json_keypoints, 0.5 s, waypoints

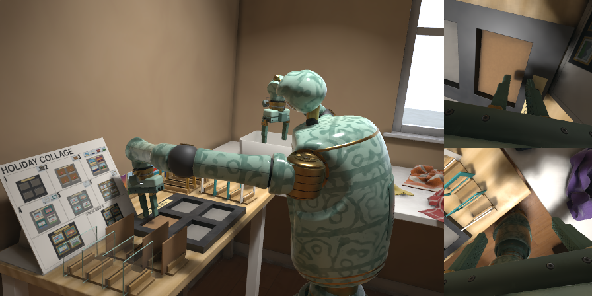R 324 -366 236, -1 0 -100, -50 -87 0, 110. L 618 128 43, -21 1 -98, 97 -8 -21, 26. Base. Camera -13 1310 605, 31 -92 -24, -94 -33 6
{"right": {"points": [325.0, -366.1, 355.9, 356.9, -309.9, 235.6, 291.9, -422.5, 236.1]}, "left": {"points": [643.5, 126.2, 160.1, 640.3, 126.1, 38.0, 595.7, 129.7, 47.7]}, "base": [0.0, 0.0, 0.000]}

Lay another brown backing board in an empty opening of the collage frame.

{"right": {"points": [324.8, -365.9, 356.0, 356.6, -309.7, 235.8, 291.7, -422.3, 236.3]}, "left": {"points": [533.2, 272.7, 231.9, 548.4, 272.0, 110.7, 502.9, 276.0, 113.6]}}
